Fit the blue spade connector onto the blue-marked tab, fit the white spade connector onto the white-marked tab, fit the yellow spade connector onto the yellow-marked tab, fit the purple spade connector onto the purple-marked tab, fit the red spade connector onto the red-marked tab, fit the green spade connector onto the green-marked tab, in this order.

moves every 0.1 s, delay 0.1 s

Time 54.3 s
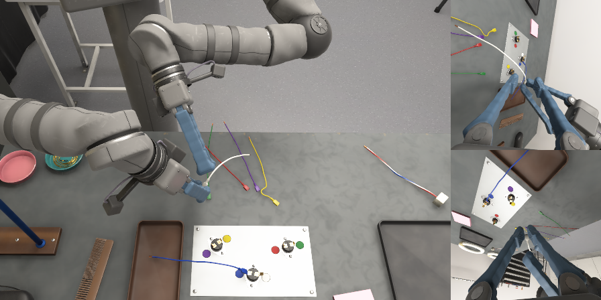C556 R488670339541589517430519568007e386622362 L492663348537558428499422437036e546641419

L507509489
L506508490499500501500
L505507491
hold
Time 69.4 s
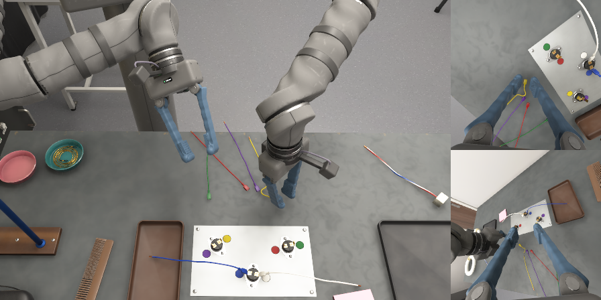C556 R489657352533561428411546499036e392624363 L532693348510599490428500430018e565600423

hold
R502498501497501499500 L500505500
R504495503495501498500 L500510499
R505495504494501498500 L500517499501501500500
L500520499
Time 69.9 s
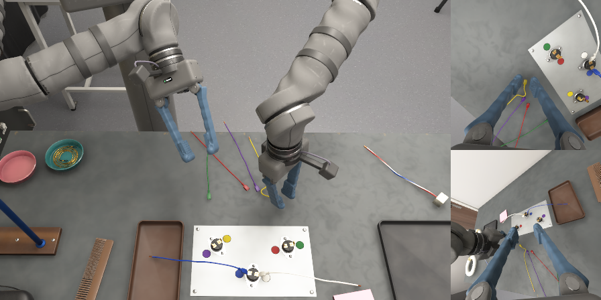C556 R489656352533559427412547498036e393624363 L532694348510599490428500430018e565600422

L499520499
L500518499e496508497
L499514500e497505498
L500511500
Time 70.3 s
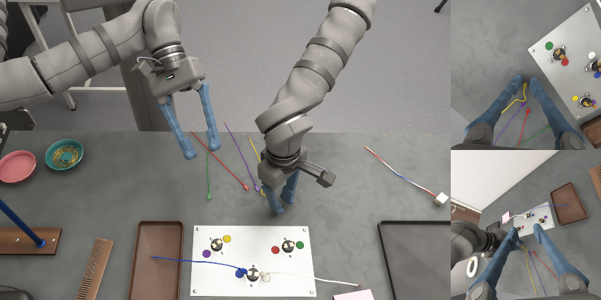C556 R490656353534556424412548497036e395625363 L532700348510599491428501431018e564604421

hold
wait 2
L501503500500500500491
L501503500500500500491
L501503500500500500491
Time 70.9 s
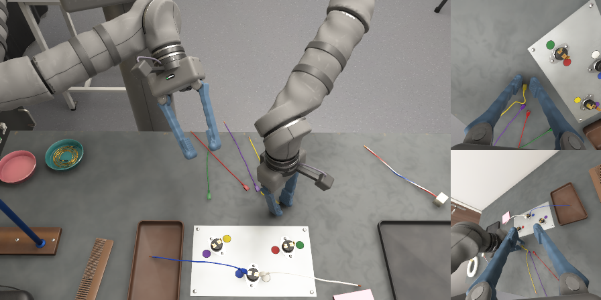C556 R490655353534556424412548497036e395625363 L532702348510599490427500431018e563605421

hold
hold
L500502500500500500495
hold
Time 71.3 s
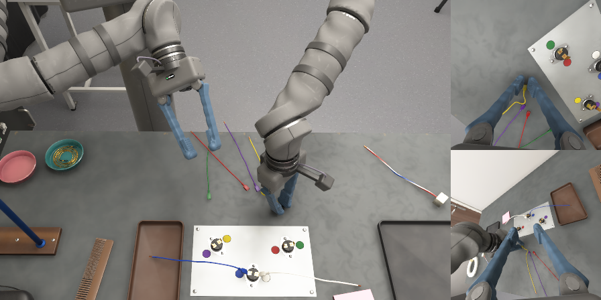C556 R490655353534556424412548497036e395625363 L532702348510599490427500431008e563605421

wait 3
L500499500
L500495501500499501500
L499484501500497502500
L498472501499495505500
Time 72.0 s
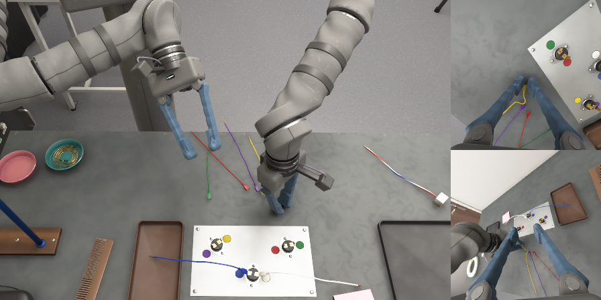C556 R490656353534556424412548497036e395625363 L532702348509599490428500431007e563605421

L496464501499492509500
L495462501499489513500
L494468501499486516500
L493476502499484518500
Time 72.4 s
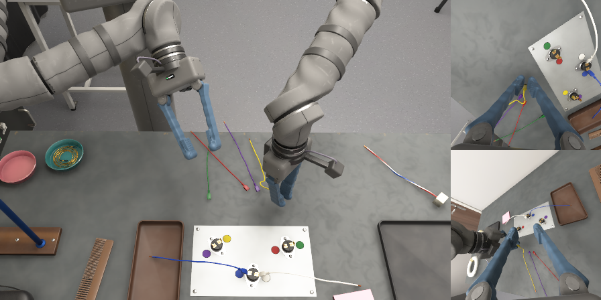C556 R490656353534556424412548497036e395625363 L531692348501599489434493425007e567601424

L493483502498483519500
L493487502498482519500
L492488501498482520500
L492489501498482520500e515504522
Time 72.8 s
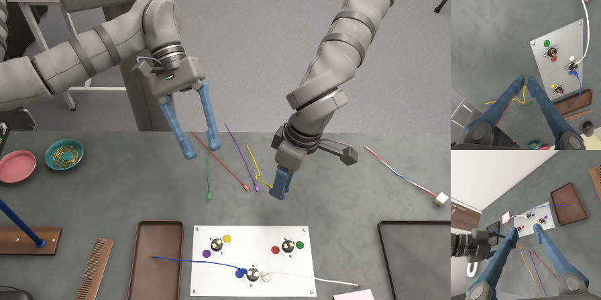C556 R490656353534556424412548497036e395625363 L529686349484598487451480415007e572600430

L493489501498482520500
L493489501498482520500
L493489501498482520500
L493489501498482520500
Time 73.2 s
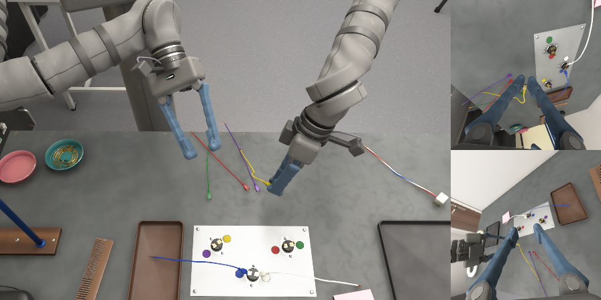C556 R490656353534556424412548497036e395625363 L526683349467592480474471408007e576602437

L493489501497482519500
L493488501497482519500
L493488501497482520500
R502500500 L493488501498482520500
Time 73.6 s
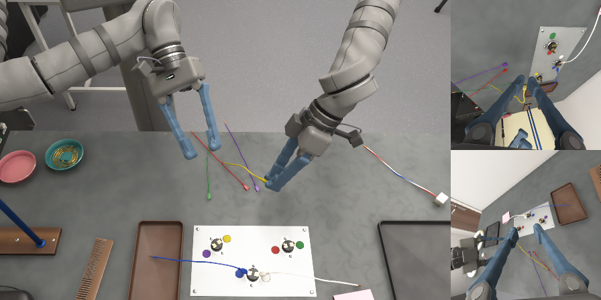C556 R490656353534556424412548497036e395625363 L524679349454584471498466406007e580605444

R509501501 L494488501498482520500
R520502503 L494488501498482520500
R538504506 L494488501498483520500
R552506508 L494488501497482520500
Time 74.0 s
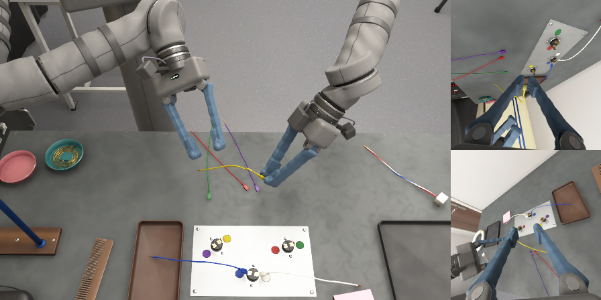C556 R493656353534556424412548497036e397625364 L522676350445573459523466409007e584608452

R557508506 L495489501497483519500e507507524
R552510501 L495489501497483519500
R538510495 L496490501498485516500
R524510492 L497493501499489512500
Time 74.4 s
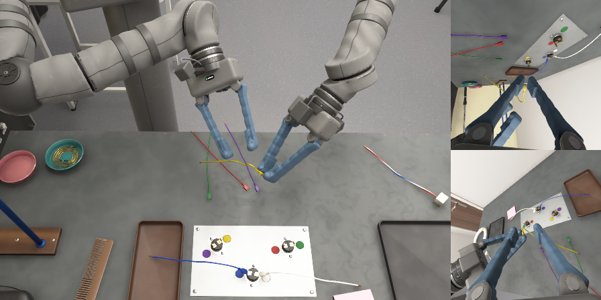C556 R510658354533556424412548497036e411626367 L520672350440560447545471416007e586610459

R512507493 L498495500499493508500
hold
hold
hold
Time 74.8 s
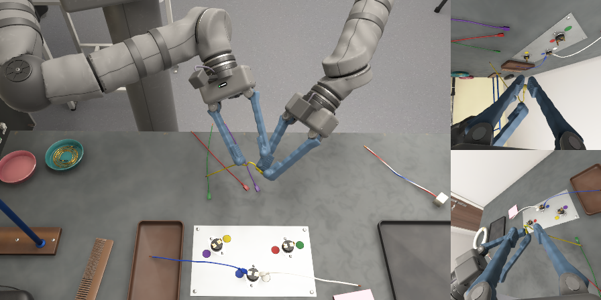C556 R514660352533556424412548497036e416625369 L520671350439554442554475420007e587612463

hold
hold
hold
hold
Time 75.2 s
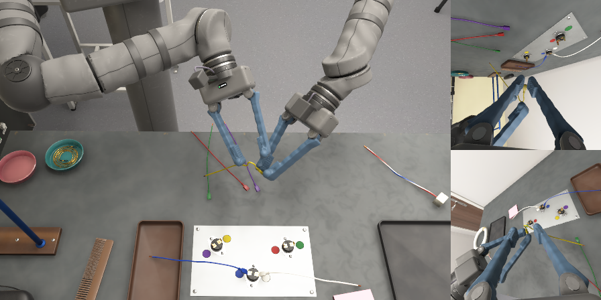C556 R514661352534556424412548497036e415625369 L520671350439554442554475420007e587612463

hold
hold
hold
hold
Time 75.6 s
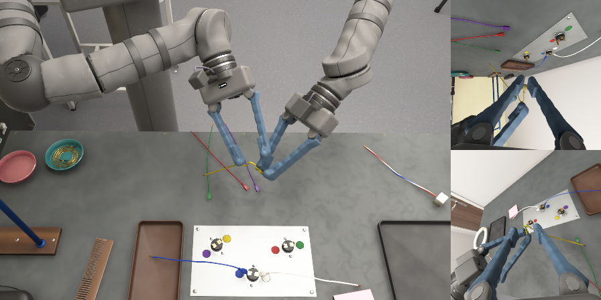C556 R514660352534556424412548497036e415625369 L520671350439554442554475420007e587612463

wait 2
R501502496500499499500
R503505493500498499500
R504507488500497498500
R506509487500497498500
R506508488
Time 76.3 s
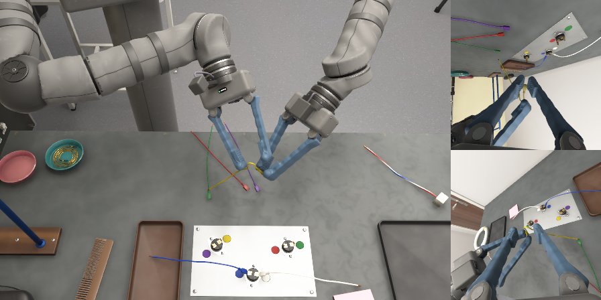C556 R515662350536555425413549495036e414625368 L520671350439554442554475420007e587612463

R505507490
R503505494
hold
hold
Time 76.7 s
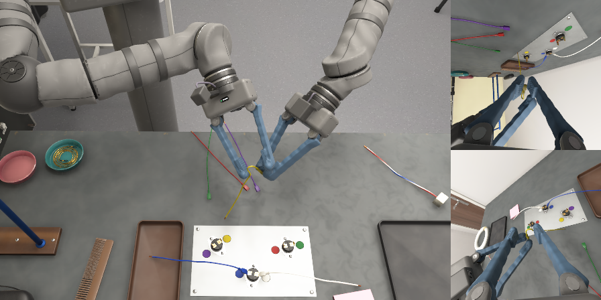C556 R516664347537555425414550494036e413625368 L520671350439554442554475420007e587612463

hold
hold
R500500500500500500464
hold
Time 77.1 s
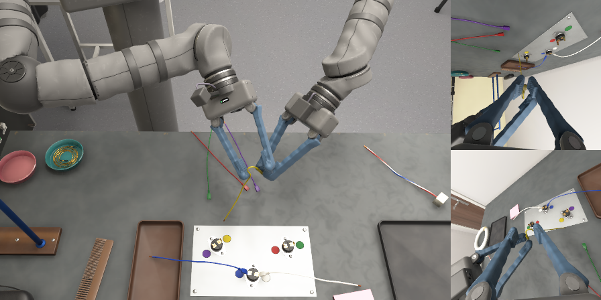C556 R516664347537555425414550494036e413625368 L520671350439554442554475420007e587612463

hold
hold
hold
hold
hold
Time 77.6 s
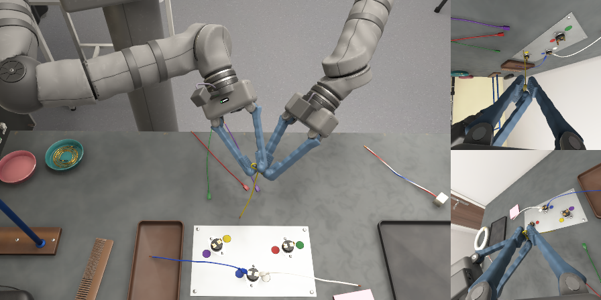C556 R516664347537555425414550494004e413625368 L520670350439554442554475420007e587612463

hold
hold
hold
hold
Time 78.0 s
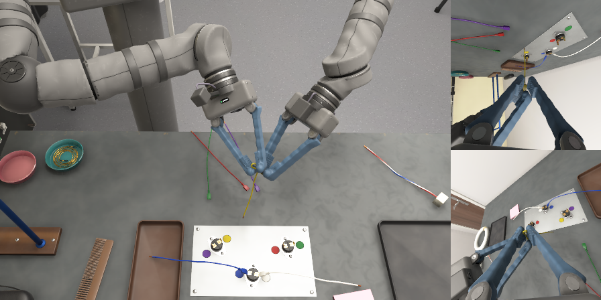C556 R516664347537555425414550494003e413625368 L520670350439554442554475420007e587612463

L500500500500500500510
L500500501500500500509
hold
hold
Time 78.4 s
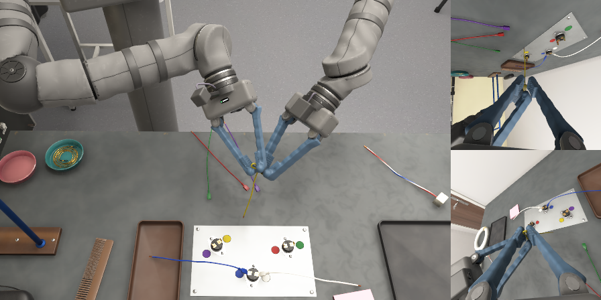C556 R516664347537555425414550494003e413625368 L520670350439554442554475420007e587612463

hold
hold
L501499500
L503497502
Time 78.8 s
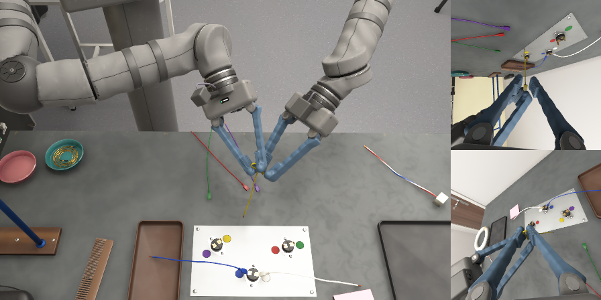C556 R516664347537555425414550494003e413625368 L520671350439554442554475420016e587612463

L507495504
R497502496500500503500 L516490503
R493505491500500506500 L526485500
R486510482499501513500 L538481490
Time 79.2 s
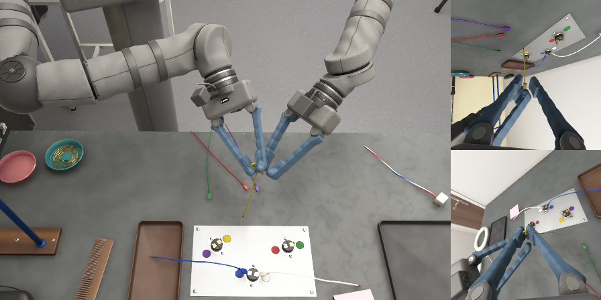C556 R516664347537555425413550494003e413625368 L521669351439554442554475420016e587611465

R479515474498501518500 L546478481
R474518468497502523500 L546480478
R471520464497502525500 L538483480
R471522464497502525500 L525489486
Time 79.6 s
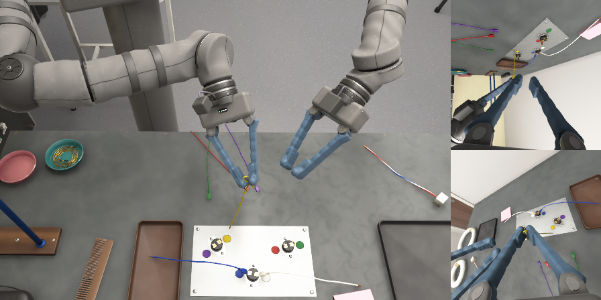C556 R511668340527559424407535494003e413623367 L534663347439554442554475420016e588611465

R472525465497502524500
R475531469498502520500
R479536474498501516500
R485537482499501511500e505509505
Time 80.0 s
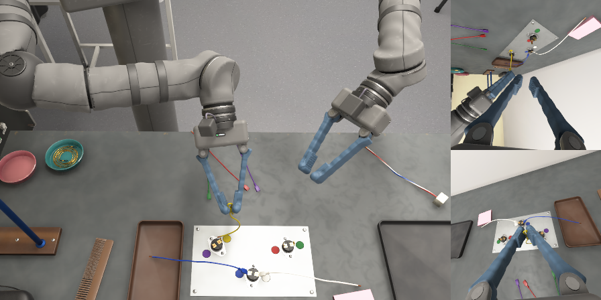C556 R502675330510562422401510495003e414622367 L540661343439554442554475420016e587611463

R491534489499500507500
R495526494
R498520497
R499512499
